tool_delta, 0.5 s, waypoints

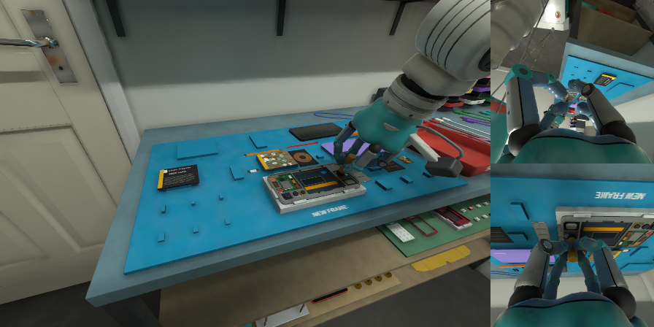R 193 200 290, -14 94 32, -87 -27 41, 7, tips 0 -10 122, 10 0 122, 0 11 123, -10 0 122. L -237 102 105, 40 91 12, -90 36 25, 6, tips 0 0 123, 19 0 91, 0 -19 91, -19 0 91. Base. Head -27 35. Camera 261, 0 57 82, 100 0 0

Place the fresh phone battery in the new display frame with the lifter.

R491510492516516502493t500521485i469500476m500468475r531500475 L499501500500500500500t500500501i500500500m500500501r500500500 E500500
